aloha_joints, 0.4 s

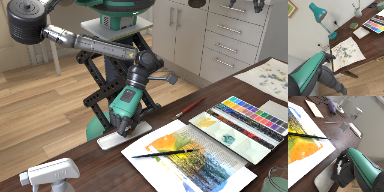R joints 68 68 -86 113 41 -97 130, 432 -366 763, -1 0 -100, 19 -98 0, 5, tips 18 32 107, 18 60 108, 7 44 67, -10 41 60, -21 41 54. L joints 11 54 24 137 59 -100 26, 407 330 999, 0 0 -100, -100 0 0, 96, tips 15 12 123, 21 -106 124, 4 -106 125, -13 -107 122, -28 -104 102. Torso joints 221. Base. Camera 863 -753 1270, -58 60 -55, 72 69 0
[0.189, 0.944, 0.419, 2.391, 1.024, -1.753, 0.452, 1.00, 0.015, 0.012, 0.123, 0.021, -0.106, 0.124, 0.004, -0.106, 0.125, -0.013, -0.107, 0.122, -0.028, -0.104, 0.102, 1.186, 1.179, -1.502, 1.978, 0.708, -1.685, 2.276, 0.05, 0.018, 0.032, 0.107, 0.018, 0.060, 0.108, 0.007, 0.044, 0.067, -0.010, 0.041, 0.060, -0.021, 0.041, 0.054, 0.221, 0.000, 0.000, 0.000]

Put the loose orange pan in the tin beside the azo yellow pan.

[0.193, 0.946, 0.419, 2.391, 1.027, -1.756, 0.453, 1.00, 0.015, 0.012, 0.123, 0.021, -0.106, 0.124, 0.004, -0.106, 0.125, -0.013, -0.107, 0.122, -0.028, -0.104, 0.102, 1.262, 1.241, -1.439, 2.087, 0.753, -1.642, 2.058, 0.01, 0.018, 0.034, 0.105, 0.018, 0.057, 0.106, 0.007, 0.044, 0.067, -0.010, 0.041, 0.060, -0.021, 0.041, 0.054, 0.220, 0.000, 0.000, 0.000]
